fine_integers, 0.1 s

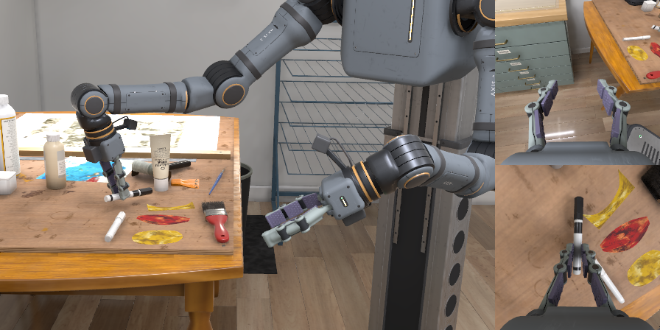R 483 -455 52, -31 -1 -95, -10 99 2, 13. L 573 96 149, 55 -66 -51, -78 -63 -2, 72. Camera 1278 704 524, -70 -66 -28, -69 72 2
48291,-45487,5150,1445,-28261,-124,1323,57309,9639,14900,21818,-10589,12516,7180

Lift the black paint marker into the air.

48657,-44800,5902,-1475,-28317,-865,1043,57548,7133,14997,20937,-11460,11985,6566
